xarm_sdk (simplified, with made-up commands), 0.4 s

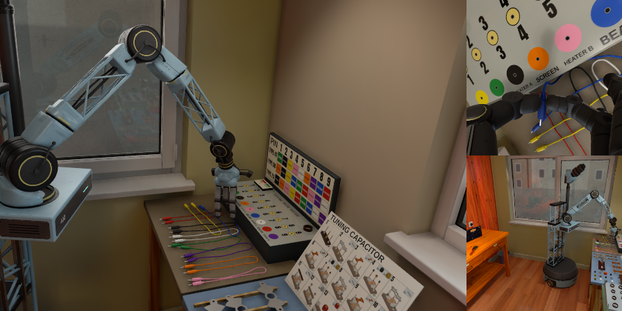R 686 413 864, 20 28 -94, -25 -91 -33, 4, tips 0 -16 158, 30 94 177, 0 12 160, -30 94 177. Base. Camera 608 -1118 1631, 4 93 -35, 100 -2 8
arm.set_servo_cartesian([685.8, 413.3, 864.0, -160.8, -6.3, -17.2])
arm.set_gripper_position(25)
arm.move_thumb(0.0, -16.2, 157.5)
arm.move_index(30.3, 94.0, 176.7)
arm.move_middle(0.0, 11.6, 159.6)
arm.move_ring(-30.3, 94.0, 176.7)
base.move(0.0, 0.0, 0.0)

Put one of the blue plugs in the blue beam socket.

arm.set_servo_cartesian([710.3, 389.7, 877.8, -155.8, -13.4, -20.2])
arm.set_gripper_position(0)
arm.move_thumb(0.0, -5.1, 151.6)
arm.move_index(30.3, 94.5, 176.1)
arm.move_middle(0.0, -6.4, 148.6)
arm.move_ring(-30.3, 93.6, 176.1)
base.move(0.1, 0.0, 0.0)
